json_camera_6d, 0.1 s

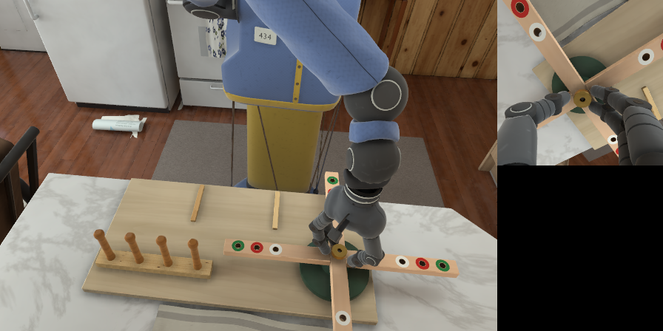R 189 173 747, 0 70 72, -73 -49 47, 33, tips 0 -28 176, 15 27 178, -15 26 178. Base. Camera 764, 0 -69 -72
{"arm": {"position": [0.189, 0.173, 0.747], "rotation": [-0.680, 0.527, -0.509, -0.733, -0.488, 0.474], "gripper": 0.033, "thumb": [0.000, -0.028, 0.176], "index": [0.015, 0.027, 0.178], "middle": [-0.015, 0.026, 0.178]}, "base": [0.000, 0.000, 0.000]}

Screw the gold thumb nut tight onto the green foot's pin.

{"arm": {"position": [0.191, 0.171, 0.748], "rotation": [-0.265, 0.693, -0.670, -0.964, -0.187, 0.187], "gripper": 0.033, "thumb": [0.000, -0.028, 0.176], "index": [0.015, 0.027, 0.178], "middle": [-0.015, 0.027, 0.178]}, "base": [0.000, 0.000, 0.000]}
